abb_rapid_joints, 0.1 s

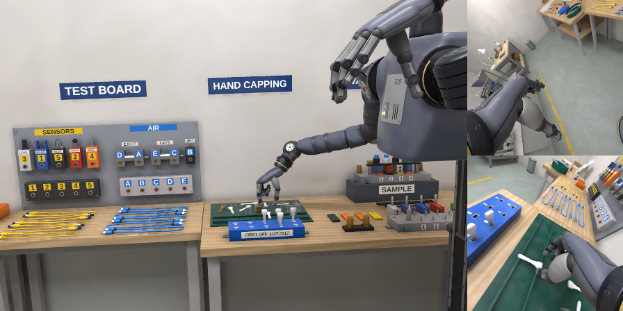R joints -30 52 25 84 86 -48 -31, 367 -559 57, -1 18 -98, 100 2 -1, 18, tips 15 24 125, 15 70 126, 6 43 74, -10 40 66, -21 39 59. L joints 68 122 -30 139 112 -74 29, 291 365 485, 0 0 -100, -100 0 0, 96, tips 15 12 123, 21 -106 124, 4 -106 125, -13 -107 122, -28 -104 102. Torso joints 807. Base. Camera 519 995 505, -2 -99 -17, -100 2 -4
T_ROB_R: MoveAbsJ [-29.8,52.2,24.8,84.1,86.5,-48.4,-31.1], vmax, fine, tool0;
T_ROB_R: g_MoveTo 18.1;
T_ROB_R: Set_thumb [14.9,23.7,124.7];
T_ROB_R: Set_index [14.5,70.3,126.0];
T_ROB_R: Set_middle [6.3,43.3,74.2];
T_ROB_R: Set_ring [-9.6,40.0,66.1];
T_ROB_R: Set_little [-21.5,39.4,59.1];
T_ROB_L: MoveAbsJ [68.0,122.0,-29.6,138.9,112.3,-73.5,29.2], vmax, fine, tool0;
T_ROB_L: g_MoveTo 96.0;
T_ROB_L: Set_thumb [15.0,12.0,123.1];
T_ROB_L: Set_index [21.1,-105.7,124.2];
T_ROB_L: Set_middle [4.0,-106.2,125.3];
T_ROB_L: Set_ring [-12.6,-106.9,121.5];
T_ROB_L: Set_little [-28.2,-104.4,102.2];
Set_torso [807.1];
Set_base [0.0,0.0,0.0];

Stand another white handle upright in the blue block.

T_ROB_R: MoveAbsJ [-24.2,51.8,23.6,75.0,95.0,-54.3,-38.5], vmax, fine, tool0;
T_ROB_R: g_MoveTo 17.8;
T_ROB_R: Set_thumb [14.9,23.0,124.7];
T_ROB_R: Set_index [14.4,70.0,125.9];
T_ROB_R: Set_middle [6.2,43.2,74.3];
T_ROB_R: Set_ring [-9.7,40.0,66.2];
T_ROB_R: Set_little [-21.3,39.4,59.1];
T_ROB_L: MoveAbsJ [68.2,122.1,-29.8,138.9,112.4,-73.5,29.1], vmax, fine, tool0;
